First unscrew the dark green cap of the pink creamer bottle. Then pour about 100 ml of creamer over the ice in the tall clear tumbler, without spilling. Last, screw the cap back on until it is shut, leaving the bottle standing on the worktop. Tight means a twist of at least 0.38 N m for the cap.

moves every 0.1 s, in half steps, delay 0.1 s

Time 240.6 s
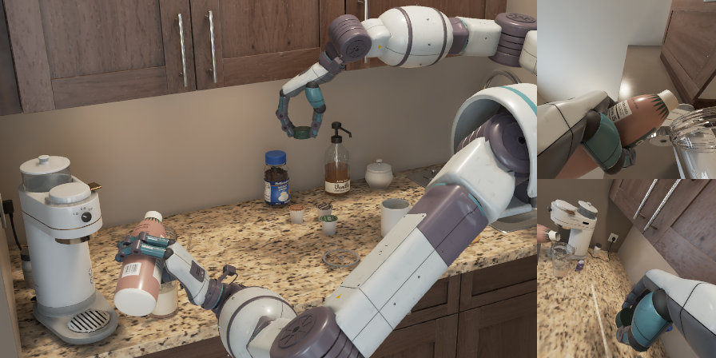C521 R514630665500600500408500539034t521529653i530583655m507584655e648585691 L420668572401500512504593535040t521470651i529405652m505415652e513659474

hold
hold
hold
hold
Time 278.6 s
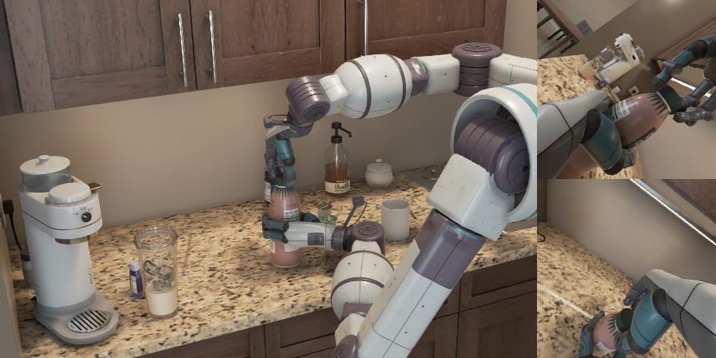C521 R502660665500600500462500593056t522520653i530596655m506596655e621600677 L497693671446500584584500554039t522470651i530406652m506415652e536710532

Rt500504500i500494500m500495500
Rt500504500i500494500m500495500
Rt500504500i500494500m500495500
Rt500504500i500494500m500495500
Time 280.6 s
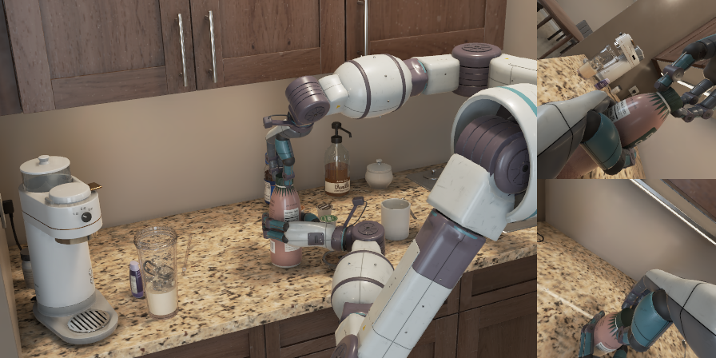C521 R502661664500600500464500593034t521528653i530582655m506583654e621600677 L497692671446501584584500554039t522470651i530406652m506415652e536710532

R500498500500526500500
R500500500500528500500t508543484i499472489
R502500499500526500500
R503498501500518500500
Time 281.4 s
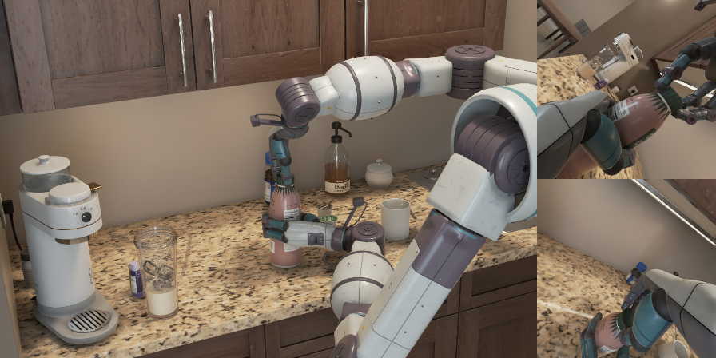C521 R502660665500600500484500599034t515529652i531580654m506585655e616600673 L497692671447501585585501553039t521470651i530406652m506415652e535710531

Rt516544484
R502500499500508500500e494508495
R503500501500516500500e486510490
R503500501500520500500t517544484 Lt509462489
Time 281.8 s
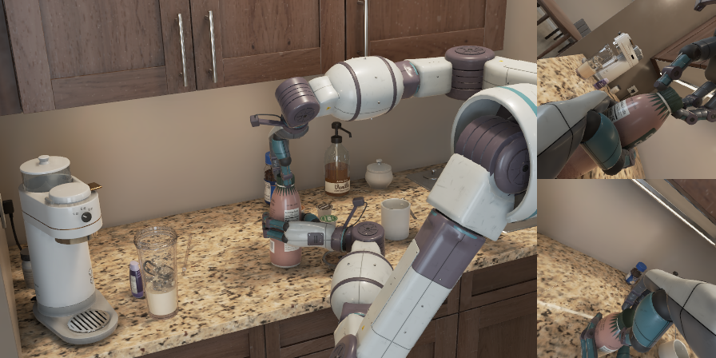C521 R502660665500600500486500599034t515529652i530581654m506585655e616600673 L497692671447501585585501553039t521470651i531406652m506415652e535710531

hold
hold
hold
hold
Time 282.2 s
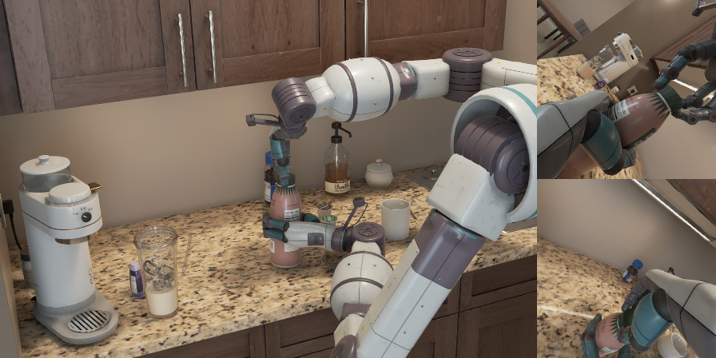C521 R501660665500600500492500600032t520529653i530579654m506585654e614601672 L497692671447500585585501553039t521470651i531407652m506415652e535710531

hold
hold
hold
hold
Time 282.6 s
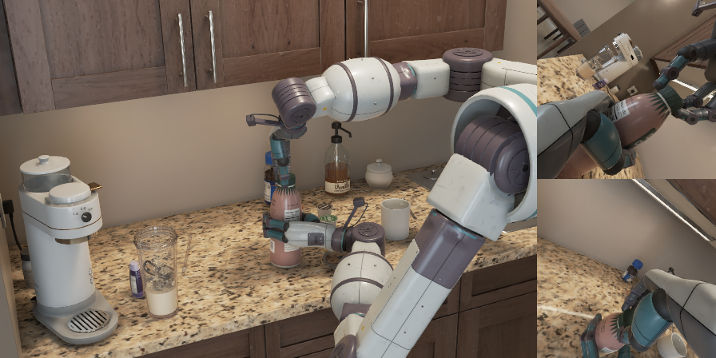C521 R502660665500600500492500600032t520529653i530579654m506585654e614601672 L497692671447500585585501553039t521470651i531407652m506415652e535710531

Rt514543484m500483494
R502500499500506500500
hold
hold
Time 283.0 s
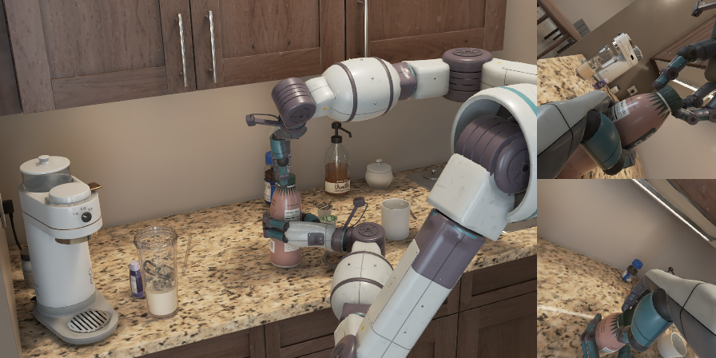C521 R502660665500600500493500600032t522530653i530579654m506585654e614601671 L497692671447500585585501553039t521470651i531406652m506415652e535710531

R503500501
hold
hold
hold
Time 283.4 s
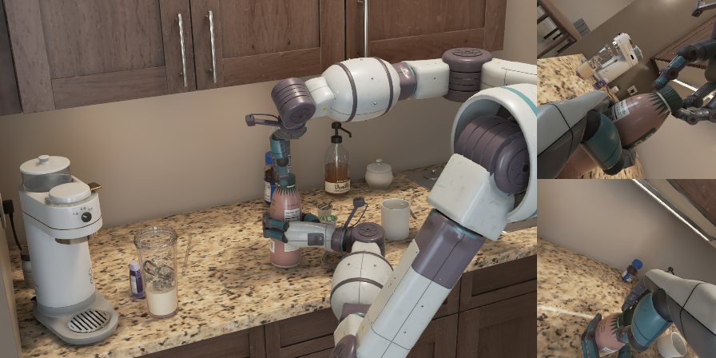C521 R501660665500600500493500600032t522529653i530579654m505585654e614601671 L497692671448500585585501552039t521470651i531407652m506415652e535710531

hold
hold
hold
hold
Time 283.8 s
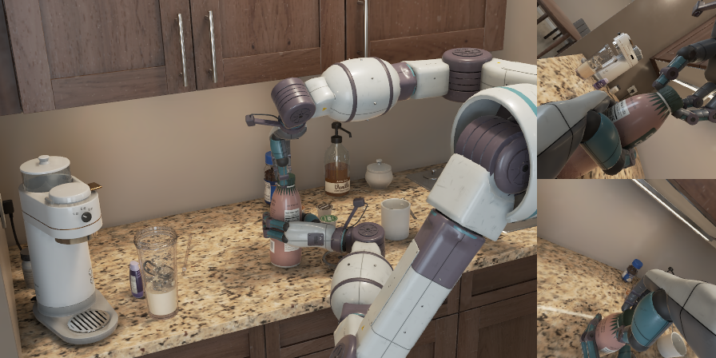C521 R501660665500600500493500600032t522529653i530579654m505585654e614601671 L497692671448500585585501552039t522470651i531407652m506415652e535709531

hold
hold
hold
hold
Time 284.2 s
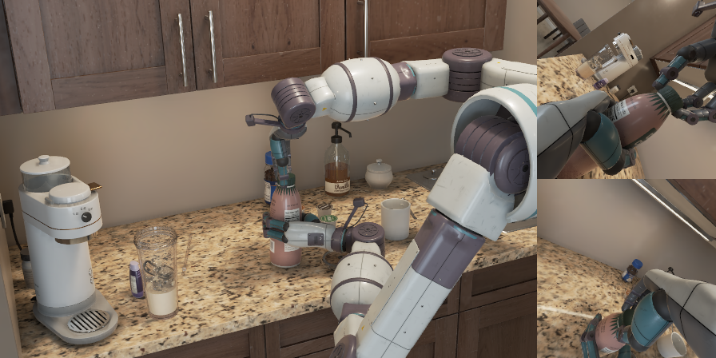C521 R501660665500600500493500600032t522529653i530579654m505585654e614601671 L497692671448500585585501552039t522470651i531407652m506415652e535709531

hold
hold
hold
hold
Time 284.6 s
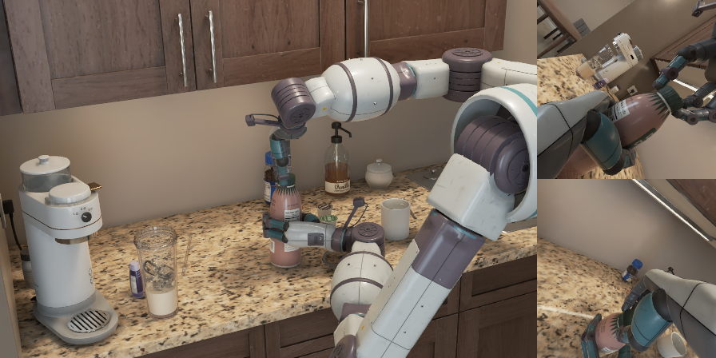C521 R501660665500600500493500600032t522529653i530579654m505585654e614601671 L497692671448500585585501552039t522470651i531407652m506415652e535709531

hold
Lt509461489i498525496
hold
hold
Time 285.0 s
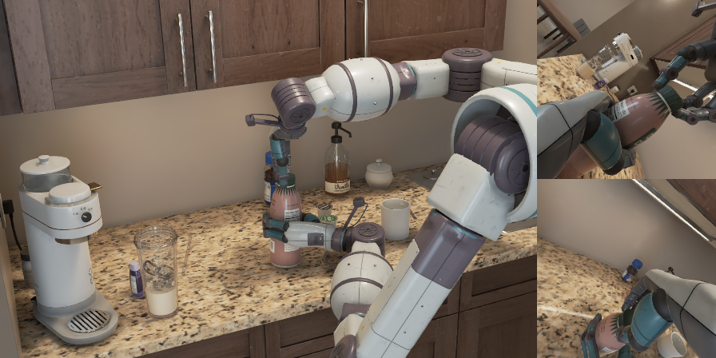C521 R501660665500600500493500600032t522529653i530579654m505585654e614601671 L497692671448500585585501552039t521470651i530406652m506415652e535709531

hold
hold
Rt511543484i500477491m501483493
hold
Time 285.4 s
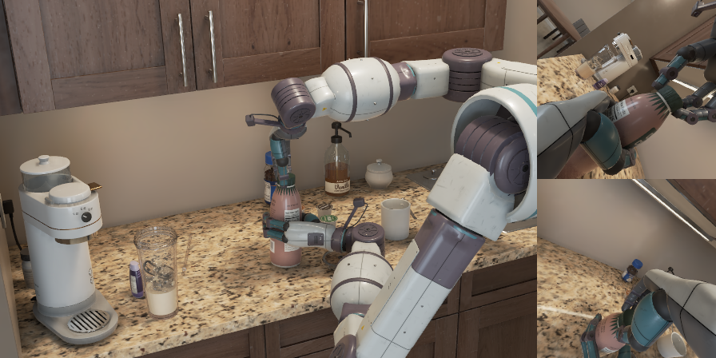C521 R501660665500600500493500600032t522529653i530579654m505585654e614601671 L497692671448500585585502552039t522470651i530406652m506415652e535709531

hold
hold
hold
hold
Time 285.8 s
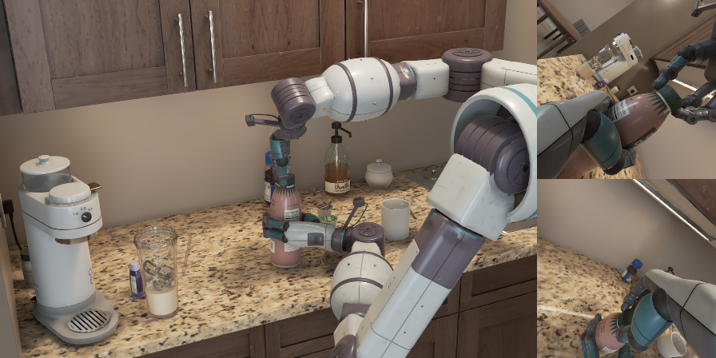C521 R501660665500600500493500600032t522529653i531578654m506585654e614601671 L497692671447500585585502553039t522470651i530406652m506415652e535710531

R503498501t508533490i498483494m500487495
R503496501t503512498i499494499m500495499
Rt500499500i500501500m500500501
Rm500501500
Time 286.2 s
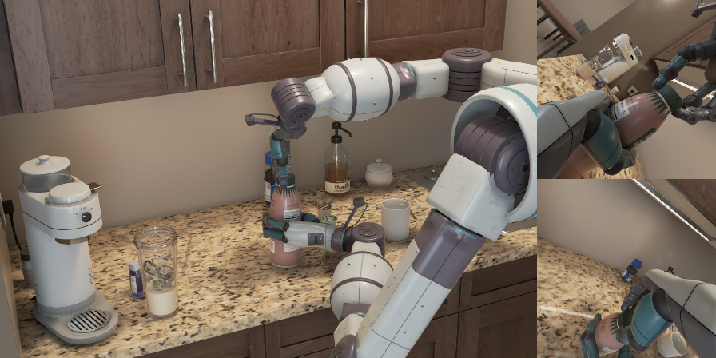C521 R501660665500600500494500600034t522528653i531579654m506585655e614601671 L497692671447500585585502553039t522470651i530406652m506415652e535710531

hold
Rt500501499i500500499m500501499
Rt500499500i500502500m500503500
Rt500496500i499509500m500506500 L499500498501502497500t506470493i499519498m500507498
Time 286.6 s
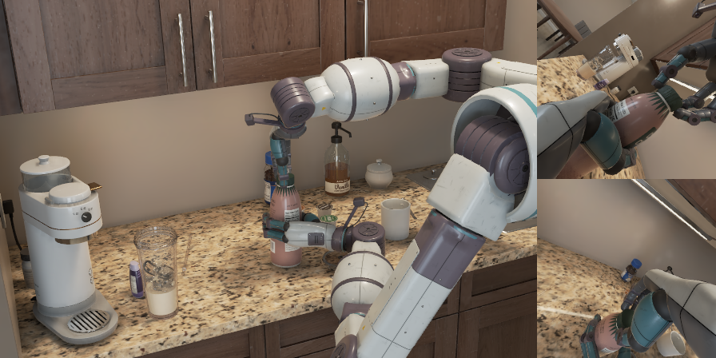C521 R502660665500600500495500600038t522526653i532581654m506587654e614601671 L497692671446500584584501554039t523470651i529406652m506415652e535710532

Rt500493500i499515500m500509500 Lt502490498i500507499m500502499
Rt499491500i498516500m500511500 Lt499500500i501500500m500499500
R499492498t499490500i499512501m500511500 L502498499t499500500
R500484500t500491500i499509501m500511500 Lt500499500i500500501m500499500
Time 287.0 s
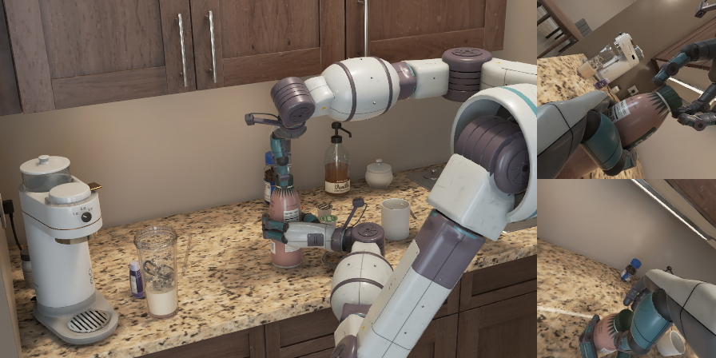C521 R502660665500600500495500600060t522517653i530598654m506598654e614601671 L497693671447500585585500553044t522474651i529404652m506414652e535710531

R500470500t500494500i500506500 Lt500499500i499500500m500499500
R504458499500498500500 Lt501500500i500499500m500497500
R511444496500496500500i500502500m499500500 L500500500500500500500t501506501i500494501m500489501
R523440495500494500500m500499500e522438510 Lt500513501i501489501m500482501
